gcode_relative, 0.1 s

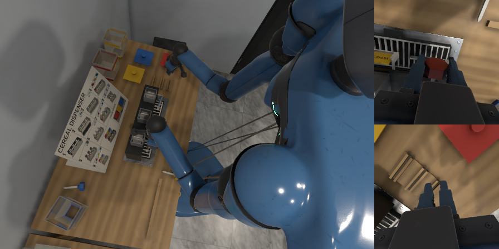R 462 -382 90, 16 -7 -98, -39 -92 0, 14. L 342 53 157, -3 1 -100, -22 97 2, 40. Base. Camera 249 336 1179, -1 -39 -92, -90 -40 18

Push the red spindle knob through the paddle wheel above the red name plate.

T2 G91 G1 X5.9 Y1.0 Z-0.1 A0.0 B0.0 C0.0 S1.4
